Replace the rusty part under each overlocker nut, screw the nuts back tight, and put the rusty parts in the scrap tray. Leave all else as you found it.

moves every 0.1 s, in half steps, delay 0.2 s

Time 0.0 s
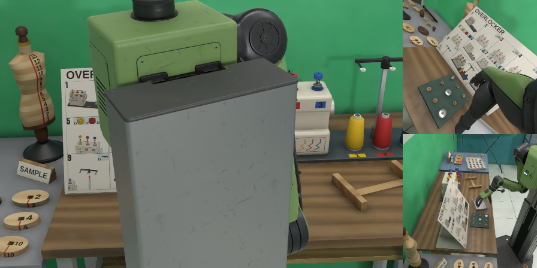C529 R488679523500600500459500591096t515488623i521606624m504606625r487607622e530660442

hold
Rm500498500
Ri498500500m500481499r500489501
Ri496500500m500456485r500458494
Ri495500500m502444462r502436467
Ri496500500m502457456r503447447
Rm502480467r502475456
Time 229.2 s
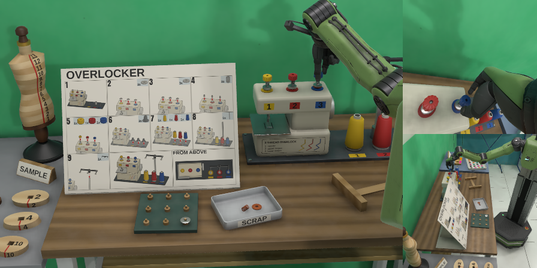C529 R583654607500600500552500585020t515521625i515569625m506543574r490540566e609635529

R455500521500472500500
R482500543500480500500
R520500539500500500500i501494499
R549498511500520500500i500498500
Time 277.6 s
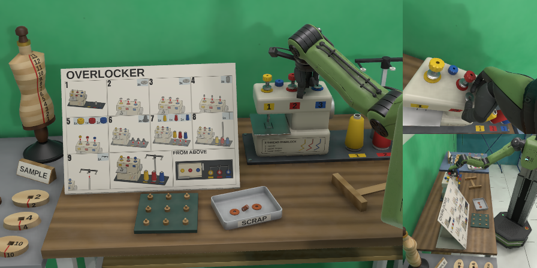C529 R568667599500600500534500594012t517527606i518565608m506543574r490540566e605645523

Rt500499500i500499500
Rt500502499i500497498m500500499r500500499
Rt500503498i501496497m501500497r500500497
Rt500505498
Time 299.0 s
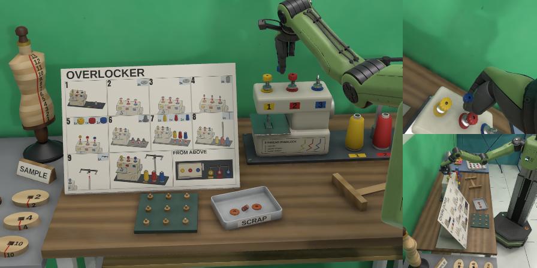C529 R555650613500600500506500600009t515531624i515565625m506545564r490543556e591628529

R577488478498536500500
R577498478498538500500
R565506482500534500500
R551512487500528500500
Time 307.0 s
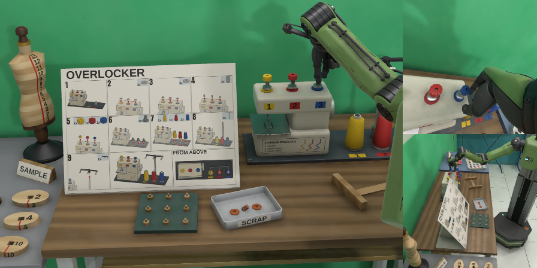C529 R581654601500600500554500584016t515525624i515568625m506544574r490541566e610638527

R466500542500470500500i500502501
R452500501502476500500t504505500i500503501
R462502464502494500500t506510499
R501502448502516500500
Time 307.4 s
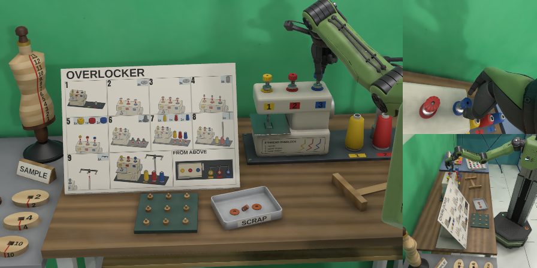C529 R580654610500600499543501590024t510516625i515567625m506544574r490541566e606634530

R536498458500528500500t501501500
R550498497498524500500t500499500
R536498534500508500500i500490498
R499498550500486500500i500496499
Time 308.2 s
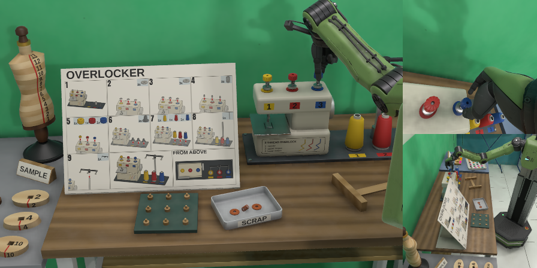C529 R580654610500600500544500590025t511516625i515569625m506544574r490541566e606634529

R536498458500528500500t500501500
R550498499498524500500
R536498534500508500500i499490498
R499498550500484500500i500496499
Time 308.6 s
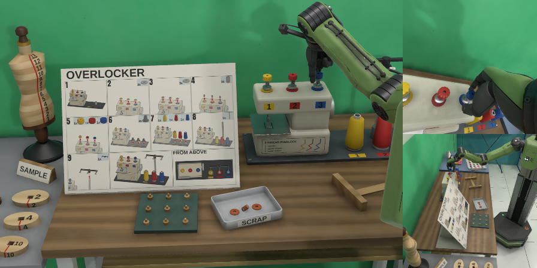C529 R579655603500600500549500587020t516526624i515578627m506544574r490541566e609638528

R464502540500470500500i500499500
R452502501500478500500
R464502464502494500500t506510499i500501500
R503500448500514500500t502505500
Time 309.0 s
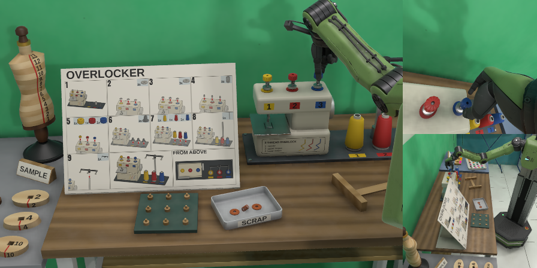C529 R580654610500600500543500590024t511517625i515568625m506544574r490541566e606634529

R536498458500528500500t500501500
R548498497498524500500
R536498534500508500500t499499500i499490499
R499498552500486500500i500496500
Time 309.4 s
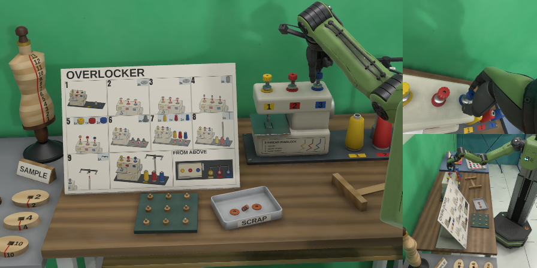C529 R579655603500600500548500588020t516526624i515577626m506544574r490541566e609638528

R466502542500472500500i500499500
R452502501500478500500t504504500
R464502464502494500500t506510499
R501502448500514500500
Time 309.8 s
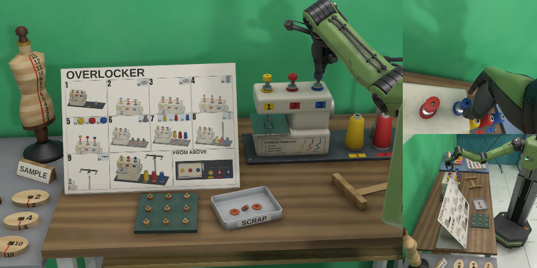C529 R580654610500600499544500590025t510516625i515569625m506544574r490541566e606634530

R537498456500528500500t501501500
R550498497498524500500t500499500
R536498534500508500500i500490499
R499498552500484500500
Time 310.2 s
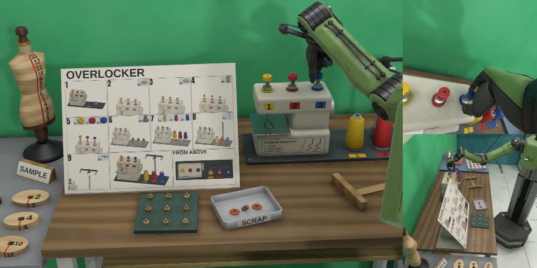C529 R579655603500600500548500587020t516526624i515578626m506544574r490541566e609638528

R464502542500470500500i500499500
R452502501500478500500t503505500
R464502464502494500500t505510499
R503502446500516500500
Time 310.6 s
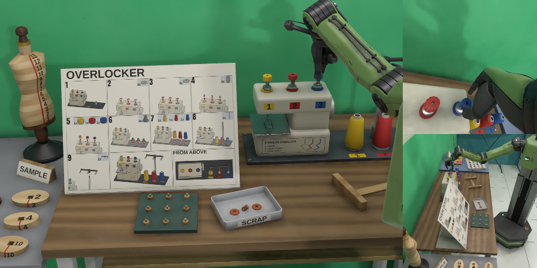C529 R580654610500600500543500590025t511516625i515568625m506544574r490541566e606634529

R537498456500528500500t500501500
R548498497498524500500
R536498534500506500500i500490499
R499498552500484500500
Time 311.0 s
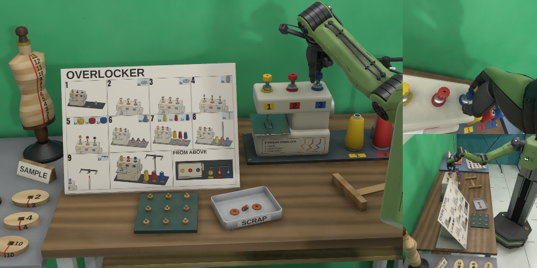C529 R579655603500600500549500587020t516526624i515577626m506544574r490541566e609638528

R466502542500472500500i500499500
R452502501500478500500
R464502464502494500500t506510499
R501502448500516500500
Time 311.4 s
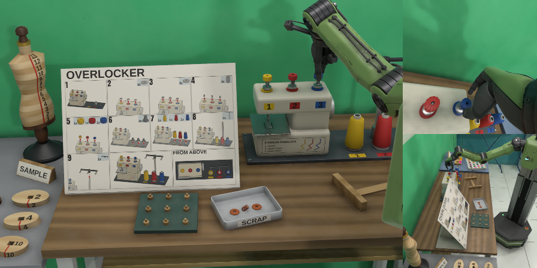C529 R580654610500600500543500590025t510516625i515568625m506544574r490541566e606634529

R533498454500528500500t501501500
R536498470498524500500t499499500
Ri499489498
Ri500492498
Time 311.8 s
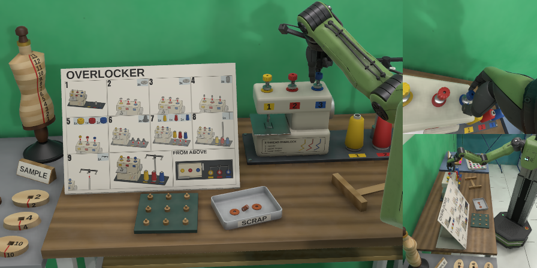C529 R579655603500600500548500587020t516526624i515578627m506544574r490541566e609638527

Ri500494499
R500500506500500500500
R513500527
R519500549500496500500
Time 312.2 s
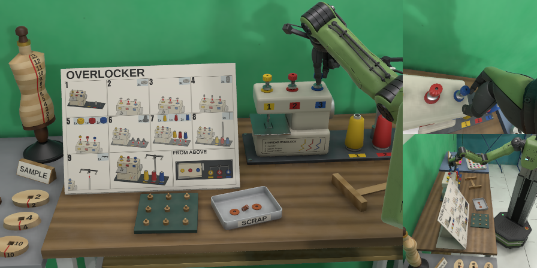C529 R581654601500600500553500585017t515524624i514570625m506544574r490541566e610638527

R497500556500482500500i500499500
R466500542500470500500i500502500
R452500501502476500500t504505500i500503501
R462500464502494500500t507510500
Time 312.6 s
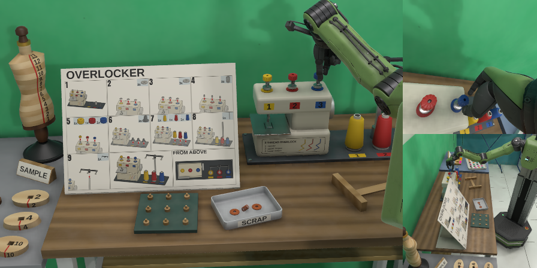C529 R583654609500600499549501587020t511520624i515566625m506544574r490541566e608635529

R499502448500516500500
R534500458500528500500t501501500
R550500497500524500500t499499500i499497499
R540498532498508500500t499499500i499490498
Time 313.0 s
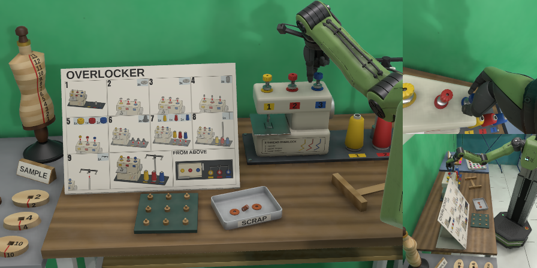C529 R576654605500600500543500590018t516525624i516572626m506544574r490541566e607637528

R501496548500486500500
R464500540500472500500i500499500
R450502501500478500500
R462502466502494500500t509509499
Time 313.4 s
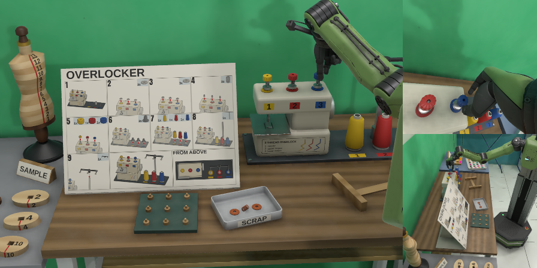C529 R583654608500600500549500587021t512520625i515569625m506544574r490541566e608635529

R501504448500514500500
R536500458500528500500t501501500
R550498497498524500500
R542498532498508500500i499490499
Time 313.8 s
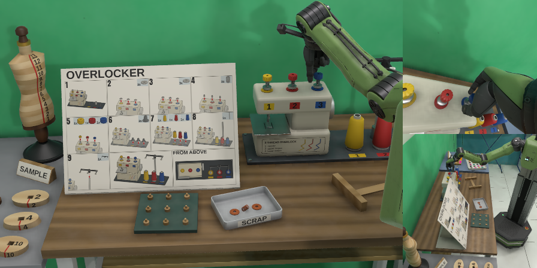C529 R576655605500600501543500590018t516525624i515572626m506544574r490541566e607638528

R501496548500486500500t499500500i500496499
R464502540500472500500i500499500
R450502503502478500500
R462500466502494500500t507510499i500501500
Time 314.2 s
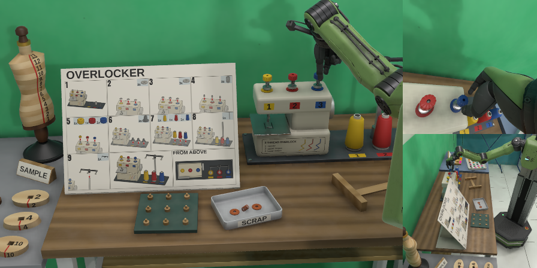C529 R583654608500600499549500587021t513520625i515569625m506544574r490541566e608634529

R503502446500514500500
R535498454500528500500t501501500
R543500488498522500500
R535500512i498490499
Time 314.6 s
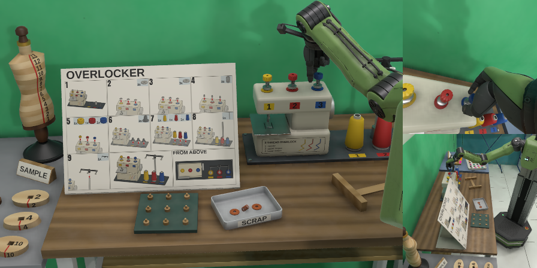C529 R576654605500600501543500590017t515525624i516572626m506544574r490541566e607637528

R507498520500494500500i499491499
R483502517500488500500i500497500
R481504509500490500500i499500500
R492500504i500502500
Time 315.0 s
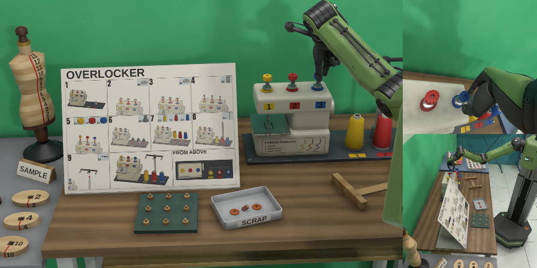C529 R582654605500600500550500586016t515525624i515569625m506544574r490541566e609636528

hold
R502498498
hold
hold
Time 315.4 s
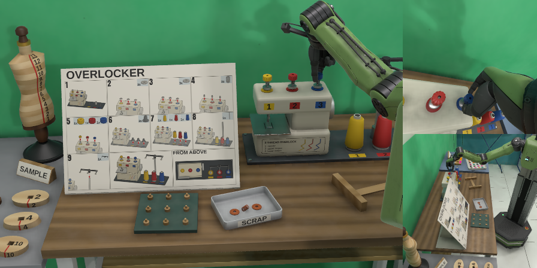C529 R580655607500600500546500589016t515525624i515569625m506544574r490541566e607636528

hold
hold
hold
R500500498
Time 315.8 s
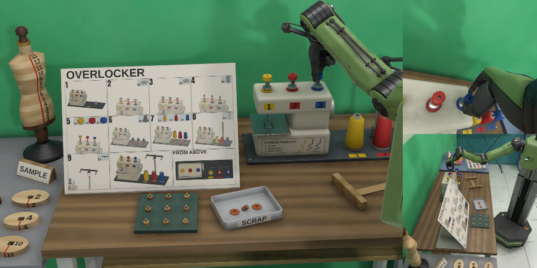C529 R580655607500600500547500589017t515525624i515569625m506544574r490541566e607636528

hold
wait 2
Rt500505500i500496500
hold
R500500500i500496500
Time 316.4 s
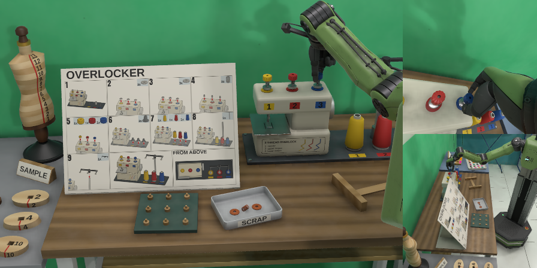C529 R580655606500600500547500588017t515525624i515569625m506544574r490541566e608636528

Rt500504500
Rt500502499i500497499
Rt500507498i501493498m500500498r500500497
Rt500507498i501492498m500500497
Rt500508498i501492498m500500497
Rm500500497r500500497
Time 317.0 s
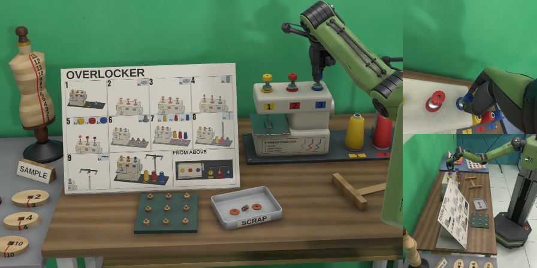C529 R580655606500600500547500588010t515529624i515565625m506544573r490541565e608636528

Rm500500497
Rt501508498i501492498m500500497r500500497
Rt501509498m500500497r500500497
Rm500500497
Rm500500497r500501497
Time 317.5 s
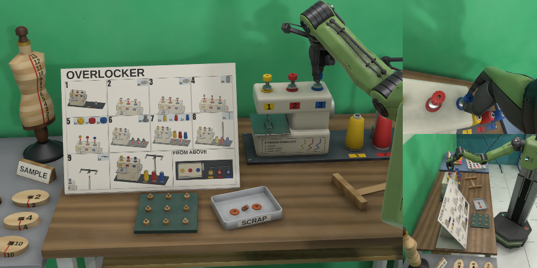C529 R580655606500600500547500588010t515529624i515565625m507544569r490541561e608636528

Ri501491498m500500497
Rm500500497r500501498
Rt501509498m500501498
Rr499501499
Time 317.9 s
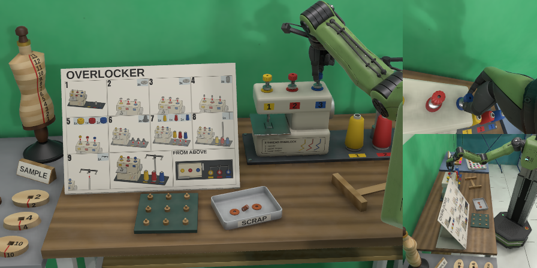C529 R580655606500600500547500589010t515530624i515565625m507544565r490542558e608636528

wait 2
Rt501506498i501494498m500500501r501499501
Rt500496500i500504500m500500502r501499502
Rt498495500i501505500m500499503r501499503
Rt493497500i507503500m500499503
Rt487502500i512498500m500500503r500500503
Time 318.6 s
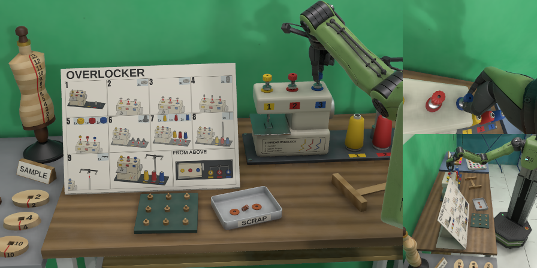C529 R580655606500600500547500589011t516529624i515566625m507545564r490542557e608636528

Rt485506500i514494500
Rt490508500i510493500m500500502
Rt498509500i502491499
Rt507512499i496488498r500499501
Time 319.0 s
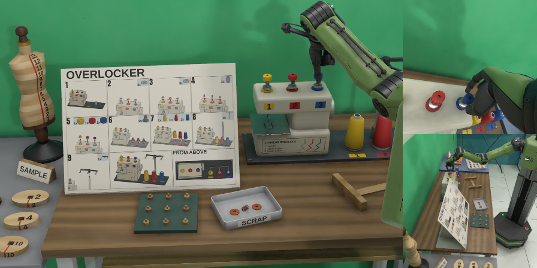C529 R580655606500600500547500588012t504528624i527566625m507544567r490542561e608636528

Rt510513499i493487497m500500501
Rt511508499i495492497
Ri495493497r500500501
Rt511507498i494493496
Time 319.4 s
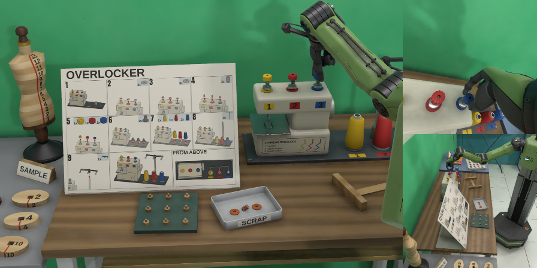C529 R580655606500600500547500588000t502536624i529558625m507544569r490541562e608636528

Rt512508498i494493497
Rt513508497i493493496
R500498498500500500500t515509497i494492497
R500498498i494491497m500500501
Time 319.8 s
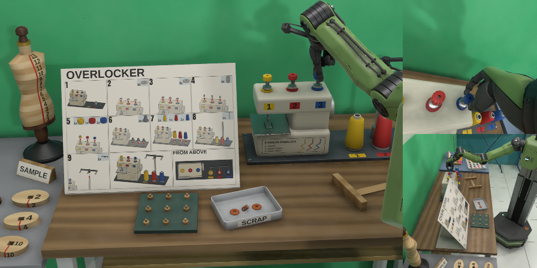C529 R580655606500600500546500589002t503535624i525560625m507544569r490541562e608636528

Rt515511497i495490497
Rt515512497
Rt511498501i496503500
Rt511495501i498505500
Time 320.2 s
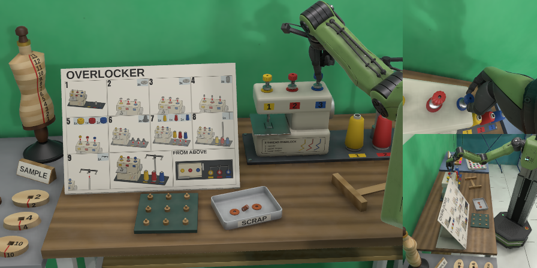C529 R579655607500600500546500589007t506531624i518563625m507544570r490541563e607636528

Rt508495500i499506500
Rt498497500i503504500
Rt489500500i510500500
Rt484505500i515495500
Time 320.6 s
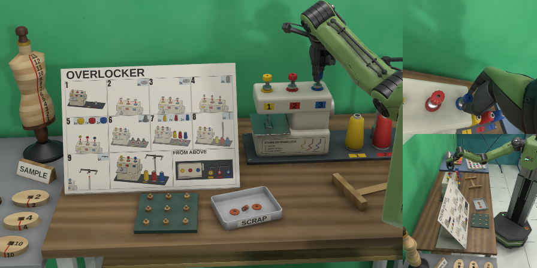C529 R580655606500600500546500589014t517527625i515568625m507544570r490541563e608636528

Rt485508500i514492500
Rt493509499i506491499
R500500500t503511499i498489498
Rt510513498i493487497
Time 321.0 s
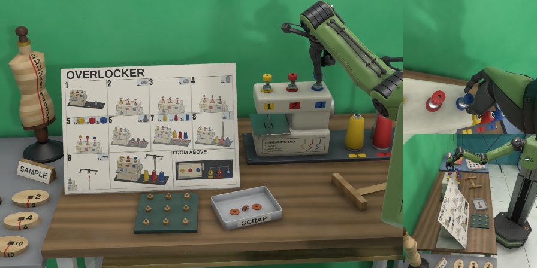C529 R580655606500600500546500589010t502529625i529565626m507544570r490541563e608636528

Rt512508500i494491498
Rt511507499
Rt511507499i495493497
Rt511508498i494493496
